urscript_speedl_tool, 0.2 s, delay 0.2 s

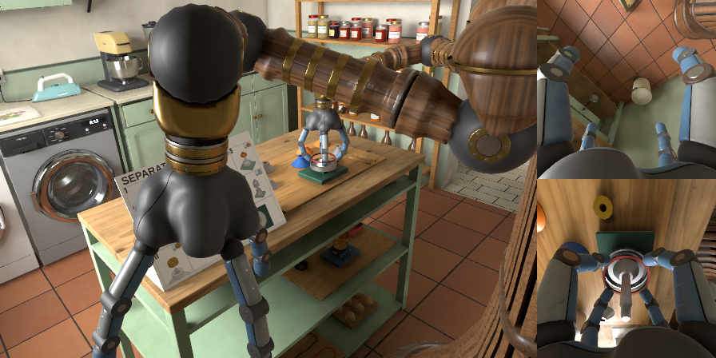R 166 586 1348, 0 100 0, -5 0 -100, 84, tips 0 -52 179, 52 0 178, 0 52 179, -52 0 178. L -105 334 359, -15 99 0, 69 10 72, 195, tips 0 110 179, 110 0 179, 0 -110 179, -110 0 179. Base. Camera 1491, -3 44 90, 100 6 0

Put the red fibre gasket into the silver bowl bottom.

speedl(in_tool([-0.003, 0.001, 0.035, 0.00, 0.00, 0.00]), a=5) # right
rq_move(164) # right
set_thumb([0.000, 0.000, 0.000]) # right
set_index([0.000, 0.000, 0.000]) # right
set_middle([0.000, 0.000, 0.000]) # right
set_ring([0.000, 0.000, 0.000]) # right
speedl(in_tool([0.000, 0.000, 0.000, 0.00, 0.00, 0.00]), a=5) # left
rq_move(0) # left
set_thumb([0.000, 0.000, 0.000]) # left
set_index([0.000, 0.000, 0.000]) # left
set_middle([0.000, 0.000, 0.000]) # left
set_ring([0.000, 0.000, 0.000]) # left
set_base([0.000, 0.000, 0.00])
